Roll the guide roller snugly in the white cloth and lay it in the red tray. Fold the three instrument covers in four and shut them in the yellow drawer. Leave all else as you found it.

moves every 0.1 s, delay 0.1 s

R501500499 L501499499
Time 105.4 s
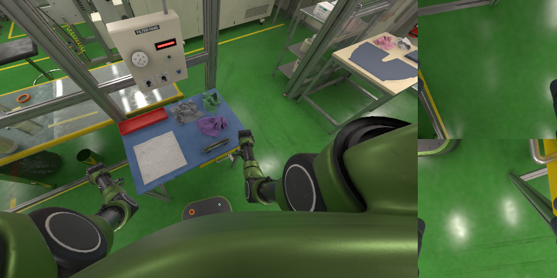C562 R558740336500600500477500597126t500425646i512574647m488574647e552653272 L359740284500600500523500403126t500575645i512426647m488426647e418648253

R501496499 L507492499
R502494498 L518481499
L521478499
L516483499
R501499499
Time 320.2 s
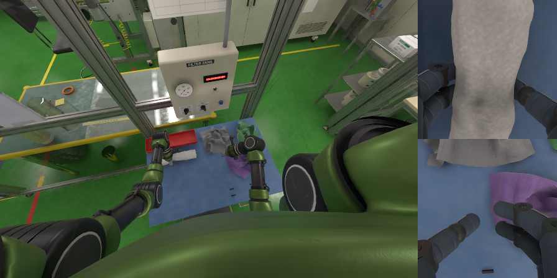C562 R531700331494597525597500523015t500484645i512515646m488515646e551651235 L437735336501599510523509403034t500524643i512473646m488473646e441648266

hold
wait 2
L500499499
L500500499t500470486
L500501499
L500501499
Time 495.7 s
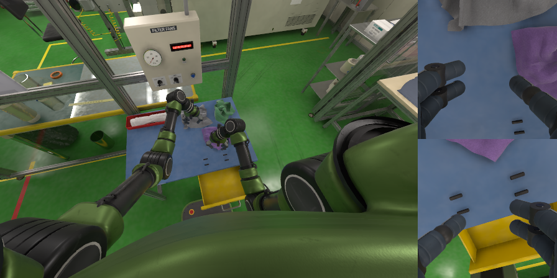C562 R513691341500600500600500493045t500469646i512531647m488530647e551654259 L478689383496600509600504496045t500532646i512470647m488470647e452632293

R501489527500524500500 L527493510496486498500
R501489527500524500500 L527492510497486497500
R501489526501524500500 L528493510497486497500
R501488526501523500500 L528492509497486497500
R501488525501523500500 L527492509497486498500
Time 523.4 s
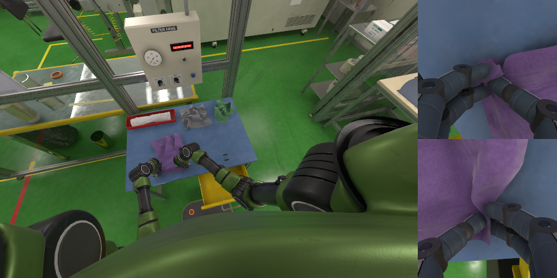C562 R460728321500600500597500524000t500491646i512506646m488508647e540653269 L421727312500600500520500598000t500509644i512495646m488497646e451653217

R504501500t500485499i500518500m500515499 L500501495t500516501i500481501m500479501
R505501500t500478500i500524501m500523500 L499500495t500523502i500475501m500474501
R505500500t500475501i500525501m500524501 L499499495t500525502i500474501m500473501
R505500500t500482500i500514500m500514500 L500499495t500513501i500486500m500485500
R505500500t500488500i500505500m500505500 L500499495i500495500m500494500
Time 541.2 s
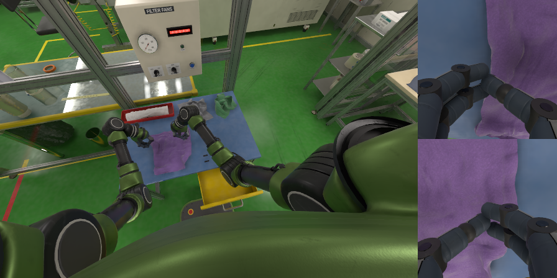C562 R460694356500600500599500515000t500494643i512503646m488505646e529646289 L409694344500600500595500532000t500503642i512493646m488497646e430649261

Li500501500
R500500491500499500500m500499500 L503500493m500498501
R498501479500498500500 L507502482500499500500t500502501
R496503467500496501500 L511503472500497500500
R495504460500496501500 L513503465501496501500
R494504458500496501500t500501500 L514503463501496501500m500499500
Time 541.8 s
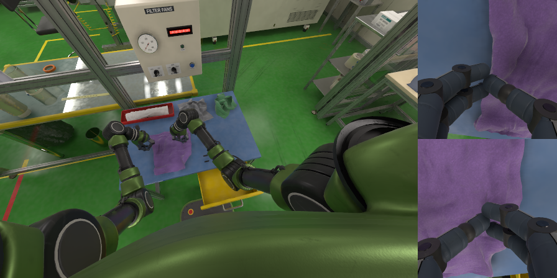C562 R459695348500600500598500518000t500494644i512503646m488505646e531648284 L411695336500600500594500535000t500505643i512494646m488496647e434651254

R494504458500496500500 L513504463500497500500
R494504459500496500500i500499500 L513505465500497500500t500496499i500504499m500503499
R495505461499496500500 L513506467500497500500t500487493i500511495m500511494
R495506464 L513507469500497500500t500480487i500517491m500518490
R496508467 L513508472t500486491i500512494m500513493
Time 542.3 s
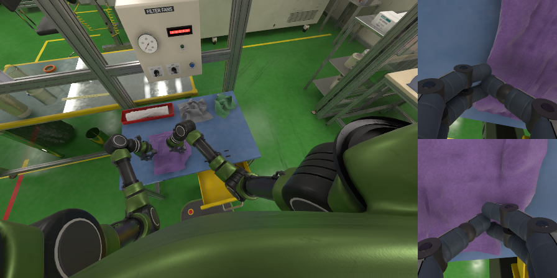C562 R456697332500600500597500523000t500494644i512503646m488505646e534651276 L416697323500600501592500539000t500501641i512497645m488497645e441654240

R496509470500499500500 L512509475t500494496i500506497m500507497
R496511473 L512510478t500501501i500501500m500501500
R495511475 L511511479t500505503i500496502m500497502
R496511476 L511511481t500505502
R496511478 L510511482m500498501
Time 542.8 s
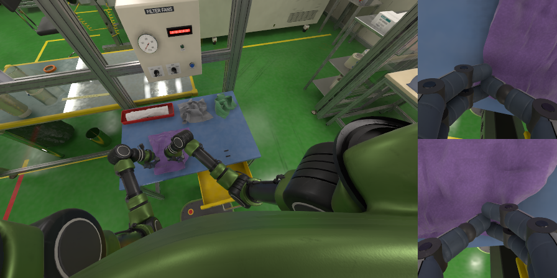C562 R454702320500600500597500524000t500494644i512503646m488505646e537652270 L421702313500600500592500540000t500504642i512494646m488496647e446654231

R497511480t500501500 L509511485
R498511484 L507511488t500501501m500499500
R499511489 L505511492t500496499i500503499m500503499
R499511494i500498499 L503511495t500487493i500511494m500510494
R500511497 L502511497t500479487i500517491m500517490
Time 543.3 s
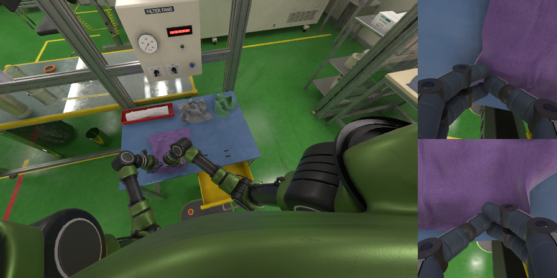C562 R452706315500600500597500524000t500495644i512503646m488505646e539653268 L423706309500600500592500540000t500503642i512495646m488496646e448654226

R500511499 L501511498t500483489i500514492m500515491
R501510499 L501510499t500485491
R501508499 L501508499t500484491i500514493m500516492
R501505499
hold
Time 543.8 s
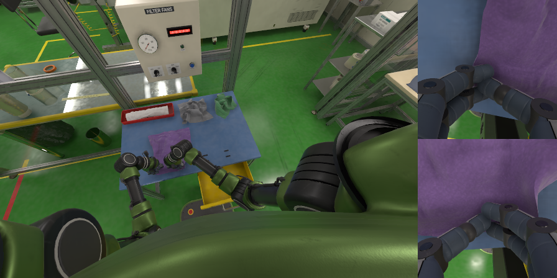C562 R452710314500600500597500524000t500495644i512503646m488505646e539653268 L424710309500600500592500540000t500499640i512498644m488498645e448654225

Lt500484491m500517492
Lm500517491
Lt500484491
hold
R501500499 L501500500t500483490m500518490
R501501499 L501501500i500514492
R501502499 L501502500
R501503500t500501500i500497499 L500502499
Rt500509496i500490496m500492496
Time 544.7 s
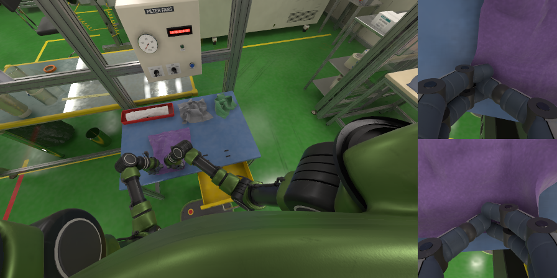C562 R452711314500600500597500524000t500495644i512503646m488505646e539653268 L424711309500600500592500540000t500498641i512497644m488499645e448654226

Rt500518490i500484492m500486493
Rt500522487i500481490m500483491
Ri500482490
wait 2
R499501498 L499501499
R496501498 L496501499
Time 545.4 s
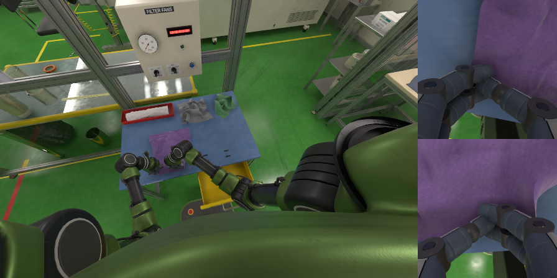C562 R452711315500600500597500524000t500499642i512500645m488502645e539653268 L423711309500600500592500540000t500498641i512497644m488499645e448654226

R494502498 L493501498
R492502498t500518489 L491501498m500517491
R492502498 L490501498
R491501498 L490501498
R492501498 L490501497
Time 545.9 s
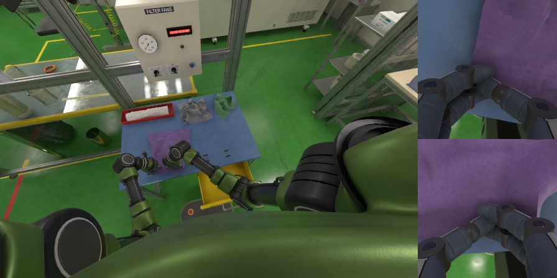C562 R449711314500600500597500524000t500499642i512499645m488502645e537653269 L420711309500600501592500540000t500498641i512497644m488499645e448654227

R492501498 L490501497
R492502498 L490502497
R491502498 L490501498
R491501497 L490501498
R491501497 L490501498
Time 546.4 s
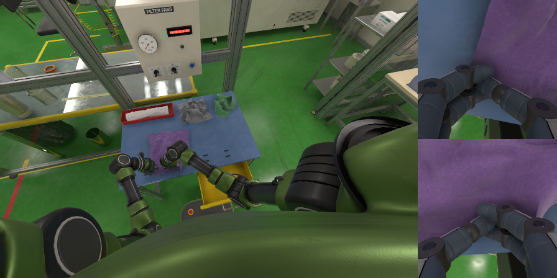C562 R445711314500600500597500524000t500499642i512499645m488502645e534652271 L416711308500600500592500540000t500498641i512497644m488499645e447654229

R493502497 L492501498
R496502498 L495501498
hold
hold
hold
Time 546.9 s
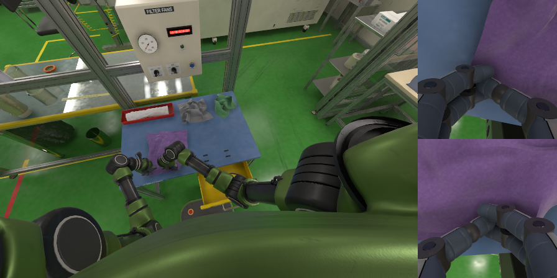C562 R444711314500600500597500524000t500499642i512499645m488502645e533652271 L414711308500600500592500540000t500498641i512497644m488499645e447654229

R501495499t500517489i500484491m500486492
R501490499t500506495i500495496m500496496
R502486500t500485502i500517501m500516501
R502485500t500475503i500526501m500528502
R503488500500501499500t500470504i500531502m500525503
R503490500501501497500t500477502m500520501
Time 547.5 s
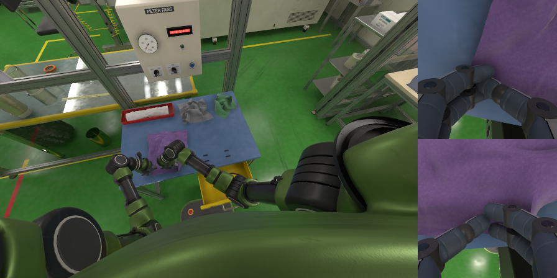C562 R444707314500600500597500524017t500483644i512515646m488518646e534652271 L414711308500600500592500540000t500498641i512497644m488499645e447654229

R504493500501500496500m500510500
R504494501501500495500
R505496501501500495500
R505496501501500494500
R505497501502500494500
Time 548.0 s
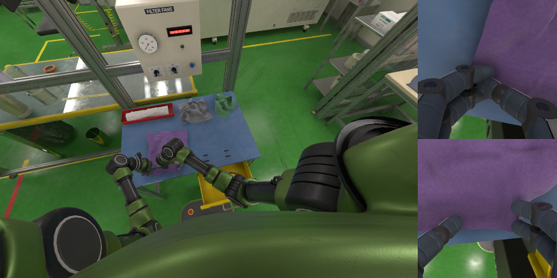C562 R446705314506600501597494523050t500466645i512533647m488532646e532651271 L414711308500600500592500540000t500498641i512498644m488499645e447654229

R505497501502500494500
R505497501501500495500
R505497501501500495500
R505497501501500495500
R505497501502500495500
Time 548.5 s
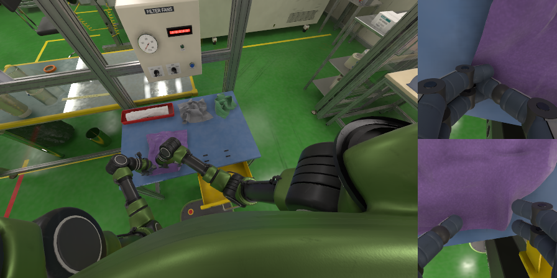C562 R448703315514599503596486523050t500466645i512533647m488532646e530651272 L414711308500600500592500540000t500498641i512497644m488499645e447654229

R503498500501500496500
hold
hold
R501499500
hold
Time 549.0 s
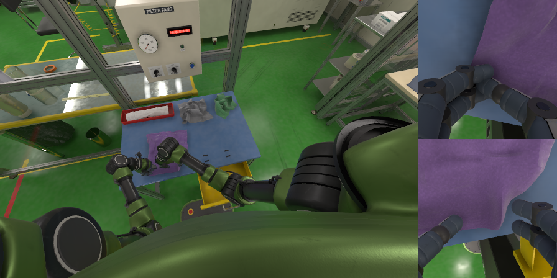C562 R449703315518598504595481523050t500466645i512533647m488532646e529651272 L414711308500600500592500540000t500498641i512497644m488499645e447654229

hold
hold
hold
R500500500
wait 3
R502503498501500499500
R503506496501500498500
R504508495
R504508495501500498500
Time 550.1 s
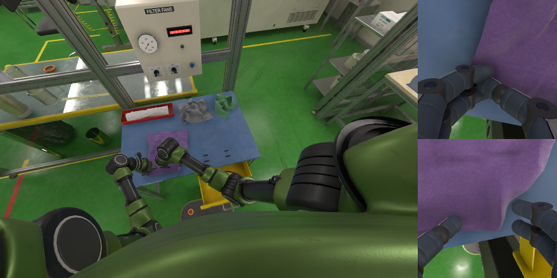C562 R449705314520598505595479523050t500466645i512533647m488532646e529651272 L414711308500600500592500540000t500498641i512498644m488499645e447654229

R504508496501500498500
R503507497
R502507498
R501506498
R501506499
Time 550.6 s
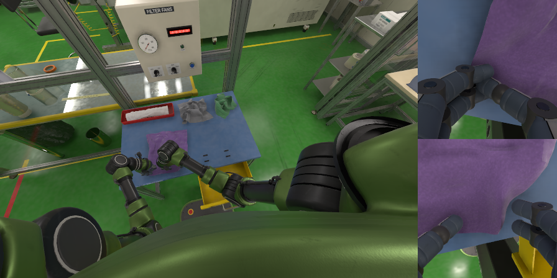C562 R450708314522597505595478523050t500466645i512533647m488532646e530651271 L414711308500600500592500540000t500498641i512498644m488499645e447654229

R501506499
hold
hold
hold
R500502499500500498500t500508500i500492500m500492500
R499502499t500511500i500488500m500488500
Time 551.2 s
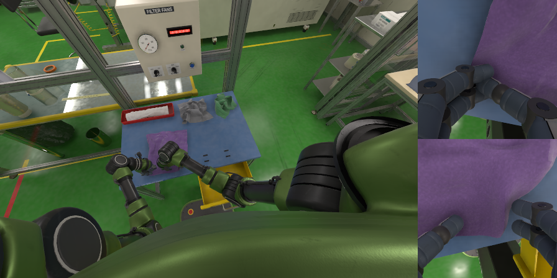C562 R450709314521598505595478523048t500467645i512532647m488532646e530651272 L414711308500600500592500540000t500498641i512497644m488499645e447654229

R498503498501500496500t500511500i500488500
R497502498501500496500t500504499i500496499m500497499
R497502498501500496500t500514496i500489497m500489497
R497502498501500497500t500522491i500482494m500482494
R497501499501500497500t500523490i500481493m500481493
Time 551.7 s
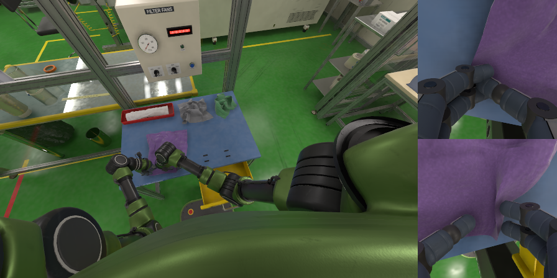C562 R449710313526596506594473523014t500485642i512515644m488516644e527650272 L414711308500600500592500540000t500498641i512498644m488500645e447654229

R497500498501500497500t500519492i500485495m500485495
R498501498500500496500t500511497i500494499m500491498
R499502498500500496500t500503501i500502503m500499502
Rt500500502i500504503m500502502
Rt500498502i500504503m500502502
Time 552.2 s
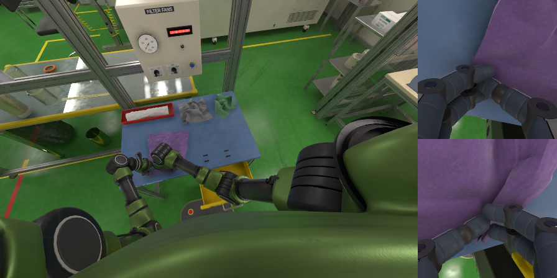C562 R447710313530595507592469523000t500493641i512505643m488507643e523649273 L414711308500600500592500540000t500498641i512498644m488500645e447654229

Rt500497502i500504502m500503502
Rt500497502i500504502m500503502
Rt500497502m500503502
Ri500503501
Rt500498501i500502501m500502501
Rt500498501
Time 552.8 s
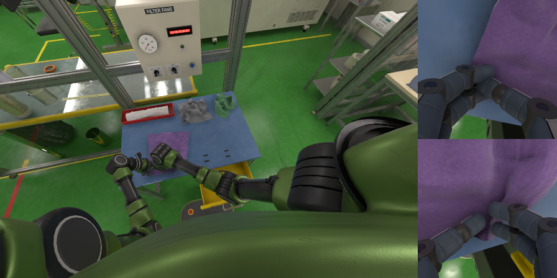C562 R447710313531595507592469523005t500489644i512511646m488512646e523649273 L414711308500600500592500540000t500498641i512498644m488500645e447654229

hold
R501500500500500503500t500497501i500501501
R502500500499500507500
R502500500498500512500m500501500
R503500500497500514500
R503500500497500515500t500498501i500501500
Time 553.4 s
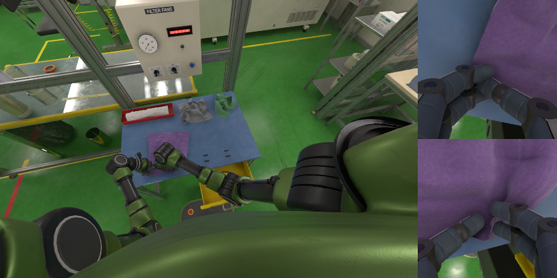C562 R447710313521598505595479523008t500488644i512512646m488512646e528650272 L414711308500600500592500540000t500498641i512498644m488500645e447654229

R503500500497500515500
R502500500497500515500
R503501500497500516500
R502501500497500513500
hold
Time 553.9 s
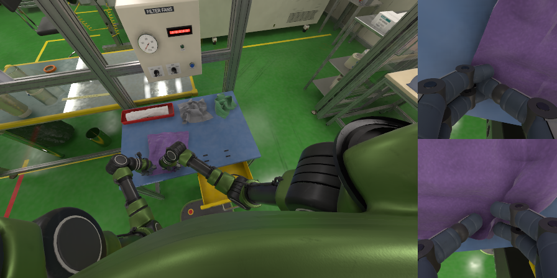C562 R447710313499600500597501524009t500486645i512512646m488512646e537653269 L414711308500600500592500540000t500498641i512498644m488500645e447654229

hold
R500500500500500501500
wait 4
R501501500
hold
R500502500
hold
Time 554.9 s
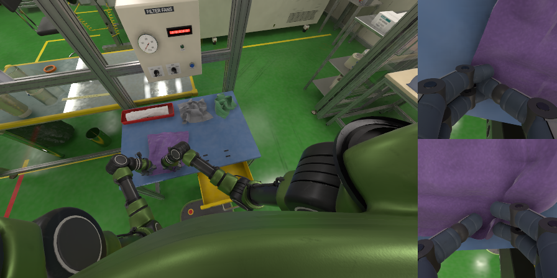C562 R447711313496600500597504524009t500486645i512511646m488512645e538653268 L414711308500600500592500540000t500498641i512498644m488500645e447654229

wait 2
R501501499
Rt500498500i500503501m500503501
R503501500t500488501i500513502m500513502
R504501500t500479501i500523501m500523502
R505501500t500477500i500525500m500525501
R506502500i500524500m500523500
R507503500i500520500m500520500
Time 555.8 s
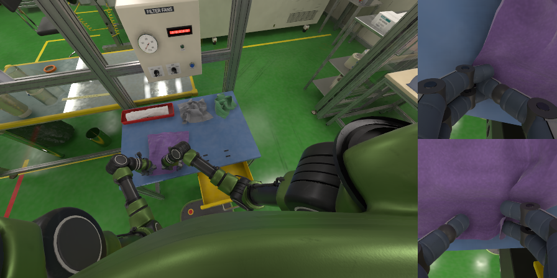C562 R448710313496600500597504524046t500466646i512528646m488528646e538653268 L414711308500600500592500540000t500498641i512498644m488500645e447654230

R507502500i500516500m500517500
R507502500i500515500
R506502500
R506503500
R506502500i500503500m500501500
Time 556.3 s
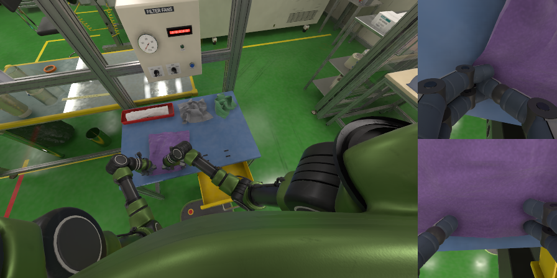C562 R450710314496600500597504524067t500461645i512544646m488545646e539653268 L414711308500600500592500540000t500498641i512498644m488500645e447654230

R506502500i500502501m500500501
R507503500i500501501m500498501
R507502500i500500501m500498501
R507503500i500501501m500498501
R507503500i500502501m500499501
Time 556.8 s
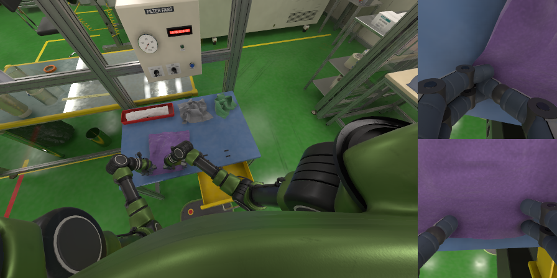C562 R452710314496600500597504524062t500461645i512539646m488540646e541653267 L414711308500600500592500540000t500498641i512498644m488500645e447654230

R506503500i500503501m500499501
R505502500
hold
Rm500502501
R502503499i500506501
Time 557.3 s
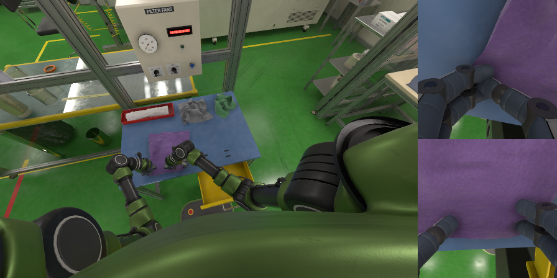C562 R453710314496600500597504524059t500461645i512537647m488537647e541653267 L414711308500600500592500540000t500498641i512498644m488500645e447654230

Rm500503501
Ri500507501
Rm500504501
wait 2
R502498499500499499500t500505500i500497500m500496500 L500496499500497500500t500488493i500510495m500512493
R503494499500498498500i500495500m500495500 L500491499500495500500t500505500i500495500m500496499
R503489501500498498500t500505500i500495500m500495500 L500486500500493500500t500525504i500479502m500481501
R502485502500497498500t500505500i500495500m500496500 L500483501500493500500t500531504i500475502m500476501
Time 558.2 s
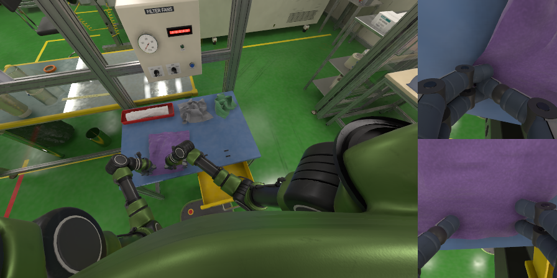C562 R454709314498600500597502525052t500465645i512533647m488533647e541653267 L414709307500600500590500544000t500502641i512493644m488496645e447654229

R502485506502493498500t500506499i500495499m500495499 L499484503500491500500t500530505i500477502
R503486509503489498500t500502500i500498500m500498500 L498485506500489500500i500486501m500483501
R505488513504484499500t500508499i500493499m500493499 L497487510500486500500
R506489516505481499500t500499501i500501500m500501500 L496488513500484500500
R507489519506479499500m500501500 L496489514500483500500
